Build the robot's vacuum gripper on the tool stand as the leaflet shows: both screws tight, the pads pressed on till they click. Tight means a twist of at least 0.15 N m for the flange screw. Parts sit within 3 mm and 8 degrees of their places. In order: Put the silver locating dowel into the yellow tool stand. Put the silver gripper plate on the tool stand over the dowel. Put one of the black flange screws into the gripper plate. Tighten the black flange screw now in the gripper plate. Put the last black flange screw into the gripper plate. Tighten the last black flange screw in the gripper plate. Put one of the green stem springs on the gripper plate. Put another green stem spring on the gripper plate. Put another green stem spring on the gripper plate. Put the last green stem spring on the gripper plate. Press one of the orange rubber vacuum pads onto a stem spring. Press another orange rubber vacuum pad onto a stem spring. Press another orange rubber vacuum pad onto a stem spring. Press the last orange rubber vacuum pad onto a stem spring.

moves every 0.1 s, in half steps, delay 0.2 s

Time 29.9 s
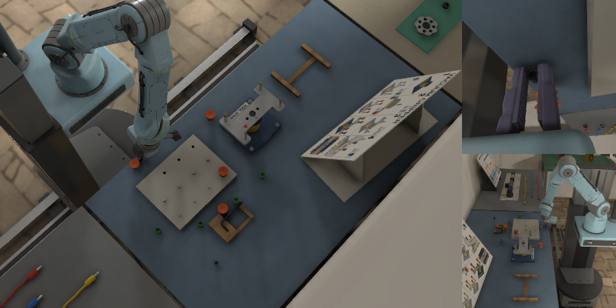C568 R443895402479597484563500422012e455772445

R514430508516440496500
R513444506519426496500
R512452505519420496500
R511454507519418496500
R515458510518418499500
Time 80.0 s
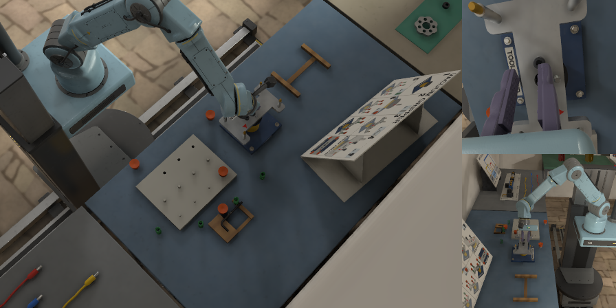C568 R527869435532587537580496440022e459772455

R495500503492418502500
R495500503491418500500
R495498499492416498500
R495498499492418498500
R496500498493420495500
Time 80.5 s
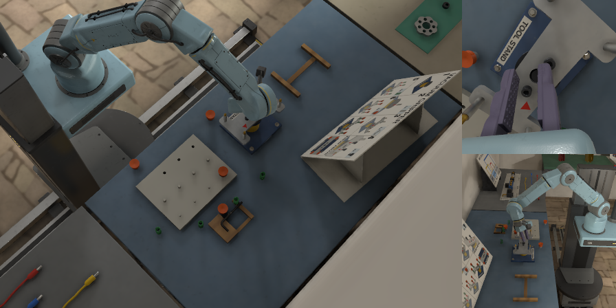C568 R525868435495592540597496523022e465781448

R497500499494418494500
R498498497494418494500
R498498497493418492500
R499498498495418491500
R501498497497418490500
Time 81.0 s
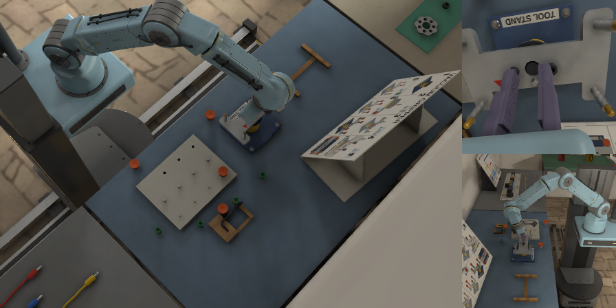C568 R524868434476594523559495581022e468784448

R502498496499418489500
R501498497500418488497
R501498497500418488497
R503498498501418490500
R503496498504418491500
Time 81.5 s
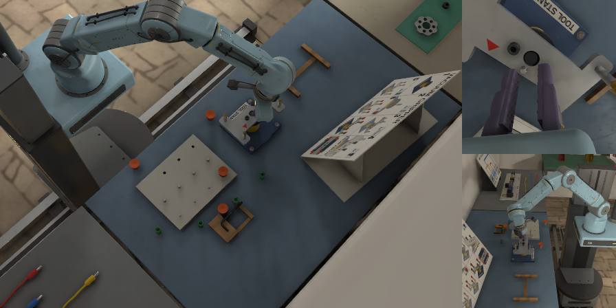C568 R525867434475597501483494598019e467782450

R503496498504418491500
R502496499504418491500
R504498502508418493500e479486475
R504498500509418495500
R503498498509418495500
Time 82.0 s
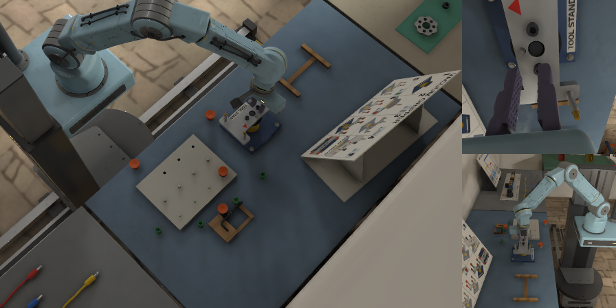C568 R526867433487599490418496557019e462777448

R502498503510418497500
R502498503511418499500
R503500501511420499500
R503502501511420499500
R501506502511424499500
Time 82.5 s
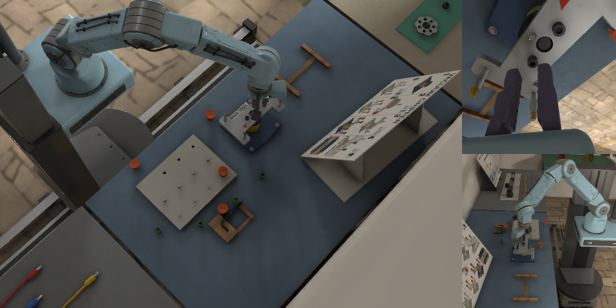C568 R527866434497600493402496481019e457775441

R501510502509438500500
R501514502507460501500
R501514502504478500500
hold
hold
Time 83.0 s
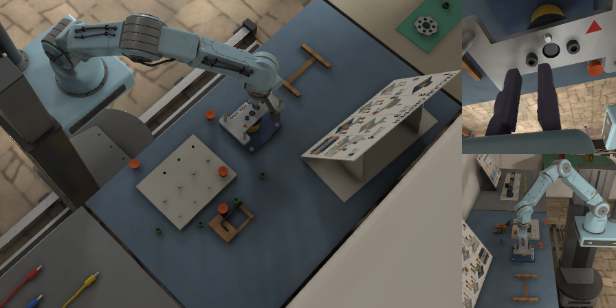C568 R527869434500600500428500431019e456778432

hold
R499508498
R501516497500494500500
R503512498500466500500
R505504497500442500500
R502508499500458500500
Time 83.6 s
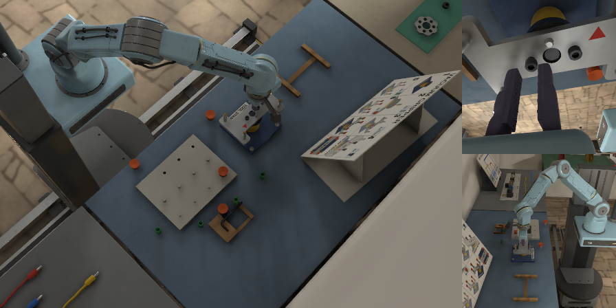C568 R527871434500600500432500427019e457780431

R500514500500486500481
R501510502
R501504502
R500504500
R499506498500508500500
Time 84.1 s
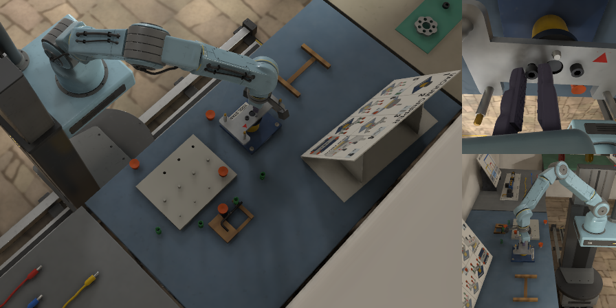C568 R528873434500600500452500412012e457781429

R497506499500544500500e502498503
R497506502498584501500
R497506502498604501500
R498506504499610503500
R498506504499612503500
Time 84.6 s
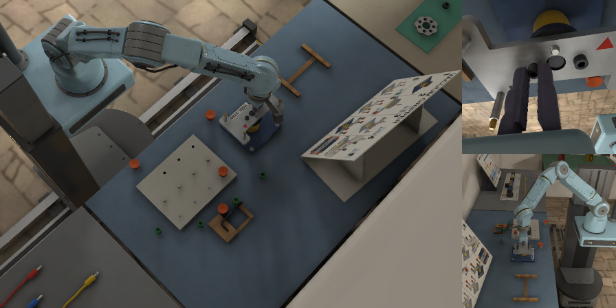C568 R527873435500600500421500439010e458780433

R499506505498612501500
R500508504498612501500
R501508506499614503500
R503508505499614503500
R505508504499614503500
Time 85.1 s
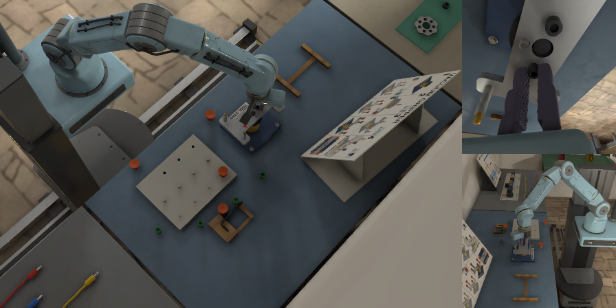C568 R527873436500600500408500539010e460777443

R506508503499616503500e514504533
R506508503499618503500
R508508502499616503500
R509508500499618503500
R508508498501618502500
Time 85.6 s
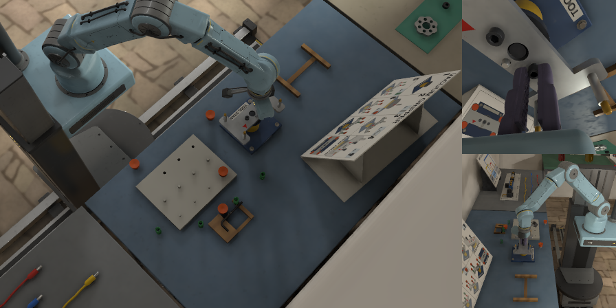C568 R528873437500600500491500600010e463776453

R508508498500616500500
R507508496498616501500
R508508493499616503500
R506508494500618500500
R505508493500616500500
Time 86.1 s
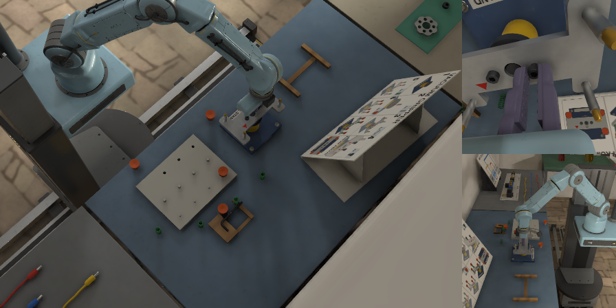C568 R529873436500600500578500562010e466778461

R505508493498618501500
R502508492498618501500
R501508493500616500500e513518532
R501508493498616501500e513520532
R499508494498618501500e517524538
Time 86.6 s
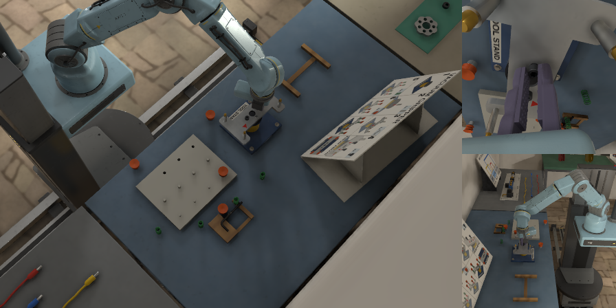C568 R530873435499600500591501458010e470782472

R497508495498618501500
R498508497497588499500
R500508496499542498500
hold
hold
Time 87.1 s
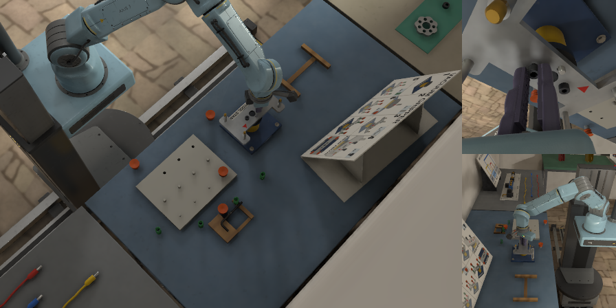C568 R528873434500600500509500400010e473787482

R501506495498502501510
R503506494498494501507
R506506494500452500500
R506504499501408497500
R506498503501390497500
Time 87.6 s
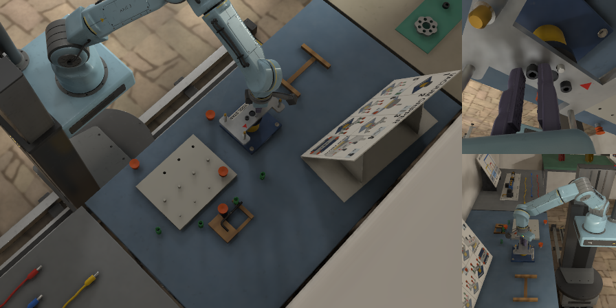C568 R529874433499600500514500401017e473787480

R506498506500386500500
R506500506500386500500
R504498507501388497500
R502498508502386499500
R500500509500386500500
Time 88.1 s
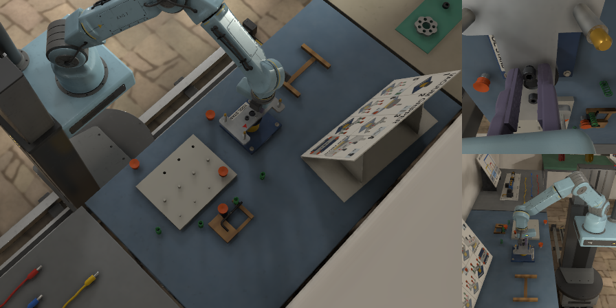C568 R530874434500600500588500453017e470782472

R498500508499386498500
R496500509500386500500
R495500507500388500500
R494500506502386499500
R492500502502388499500
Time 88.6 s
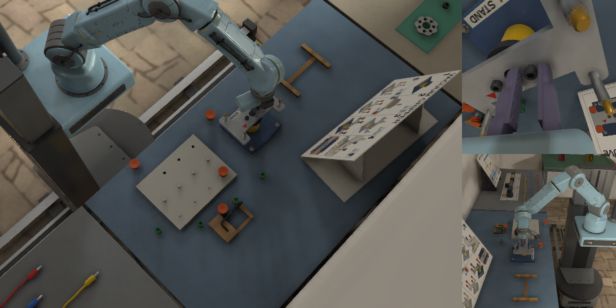C568 R530874437500600500576500565017e466778460

R494500501499388498500
R494500501499386498500
R490498499502386499500
R491500496502386499500e485500453
R494500497500388500500e486502455
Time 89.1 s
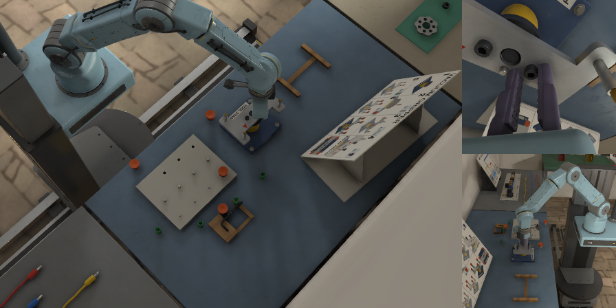C568 R529874437500600499488501599017e463777452

R495500496500386500500
R496500493502386499500
R498500492502388499500
R500500491502390499500
R501500493502390499500
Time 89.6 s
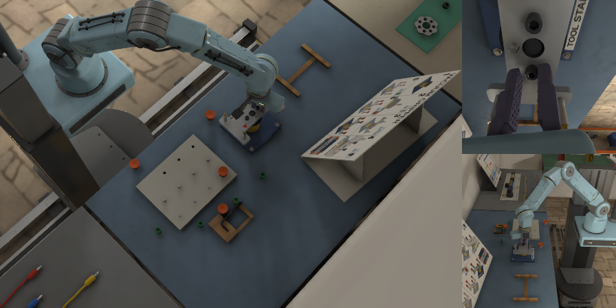C568 R527874436499600500407499536017e459777441

R502500492502392499500
R503500494502394499500
R503502494502396499500
R502502496502424499500
R502500499500466500500
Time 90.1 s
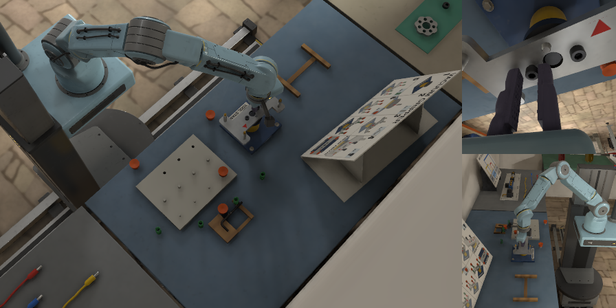C568 R527874434499600500428500430017e457781430

R500500500500492500500
hold
R500500500500502500483
R501500502
R501500502
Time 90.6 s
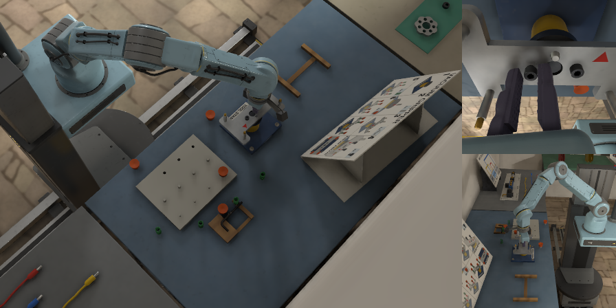C568 R527874434500600500448500414017e457782429

R500500500500528500500
R497500502500570500500
R498500504498596501500
R498500504498608501500
R499500505498608501500
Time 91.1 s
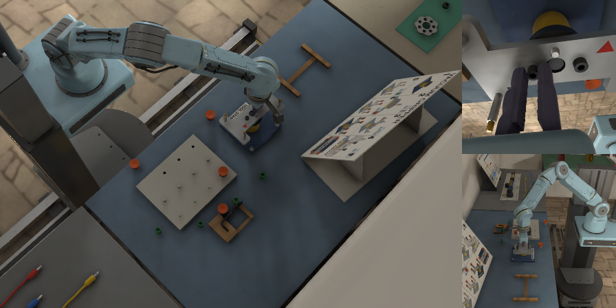C568 R527874434500600500429500430012e458781431

R500500504498608501500e505492529
R501500506498608501500
R503500505498612501500
R505500504499614503500
R505502504499614503500
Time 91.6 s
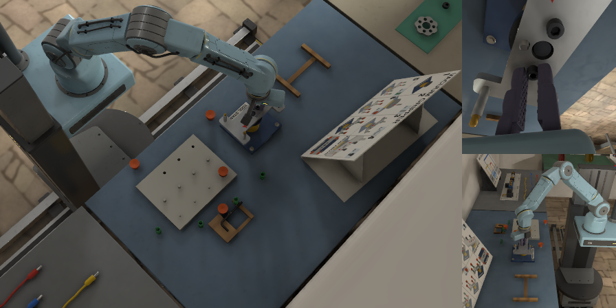C568 R527874436500600500406500535012e460777442

R506502503498614501500
R508502502498614501500
R507502501498614501500
R509502500498616501500
R508502498499614503500
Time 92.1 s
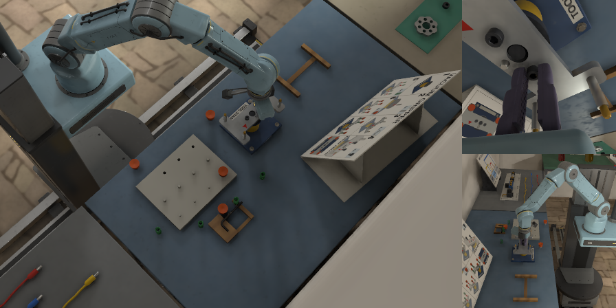C568 R528874437500600500477500597012e462777450

R509502495501614502500
R506502494500614500500
R506502494498614501500e513508532
R505502493498612501500
R503502494498614501500
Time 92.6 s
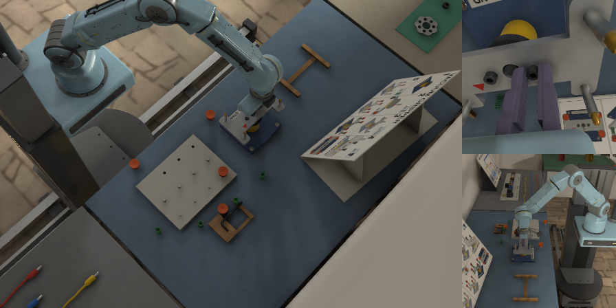C568 R529874437500600500576500564012e466778461

R503502494498614501500
R501502493500612500500
R501502493500614500500
R499502494500614500500
R499502494500616500500
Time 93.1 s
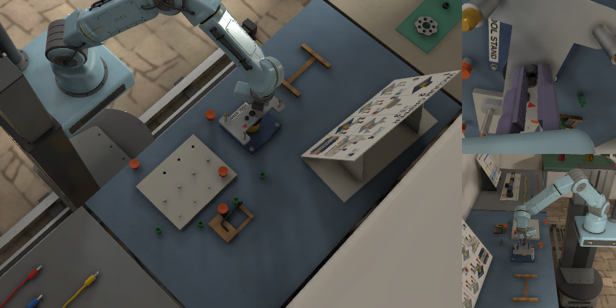C568 R530874435500600500593500463012e469781471

R497502495500614500500
R498502497498600501500
R501502497498556501500
hold
hold
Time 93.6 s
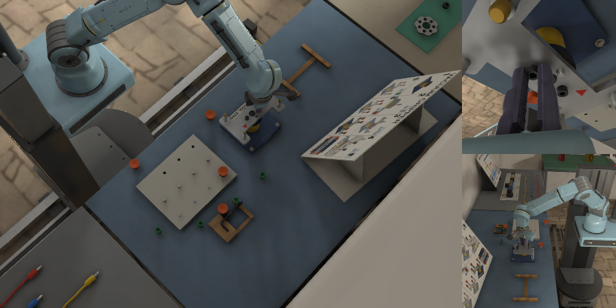C568 R528874434500600500514500401011e473787482

R502502496500500500510
R504502495500492500506
R506502494499450498500
R504502500501406497500
R505500504502388499500
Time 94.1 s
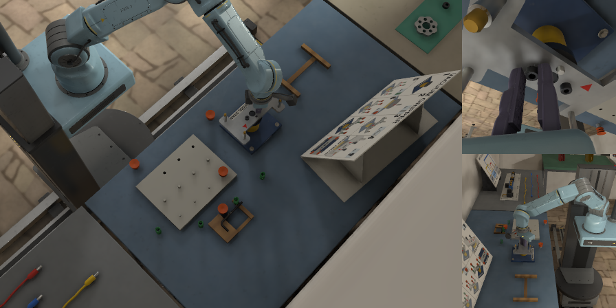C568 R529874433499600500513500401018e473787481

R506500506500386500500
R507500508500386500500
R504498507500386500500
R501500506500386500500
R499500507502386499500
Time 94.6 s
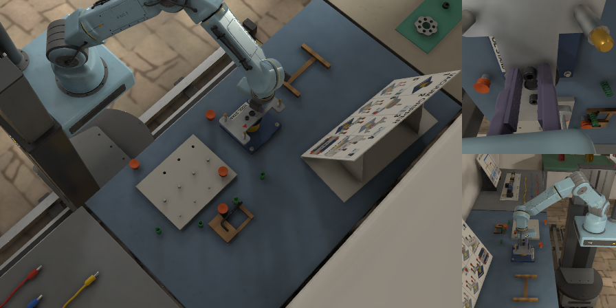C568 R530874435500600500588500453018e470783472

R499500507502386499500e484486456
R498500508500386500500
R495498507500384500500
R492500507502384499500
R492500502502388499500
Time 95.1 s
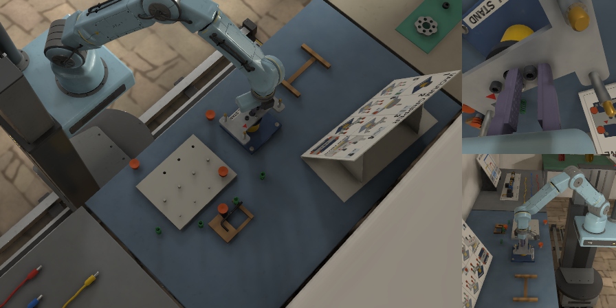C568 R530874437499600500576501565018e466778459

R492500502501388497500
R492500502499386498500
R493500499500386500500
R494500497502386499500
R493500495502386499500
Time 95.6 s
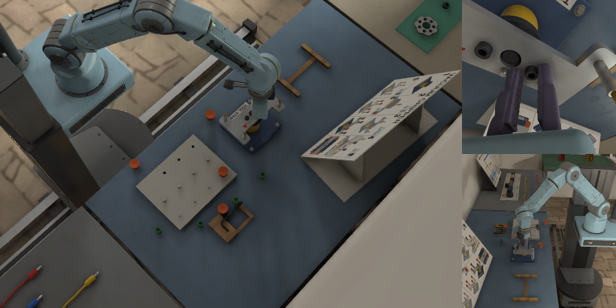C568 R528874437500600500489500599018e463777452

R493498495501384497500
R496500493502386499500
R497500490500390500500
R501500493499392498500
R501500493502390499500
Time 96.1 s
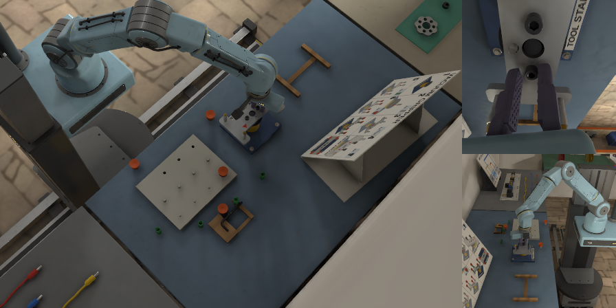C568 R527874436499600500403499526018e459778439

R501500493502392499500e491516457
R503500494502392499500
R504500495502394499500
R505502497500424500500
R502500499500468500500
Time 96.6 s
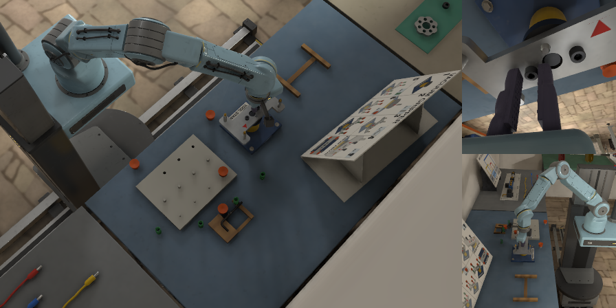C568 R527874434500600500422500437018e457780431

R500500500
R499500498500500500500
R500500500500500500482
R501500502
R502500503
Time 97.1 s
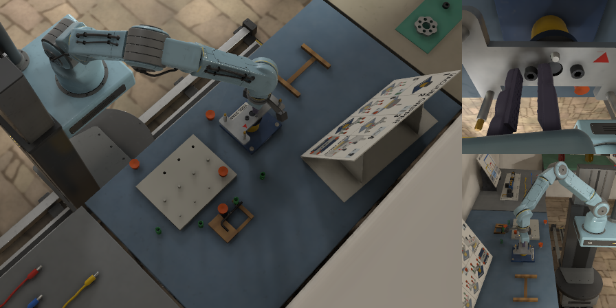C568 R527874434500600500448500415018e457782428

R498500501500528500500
R497502502500570500500
R498502504498598501500
R498502504499606503500
R499502505499608503500
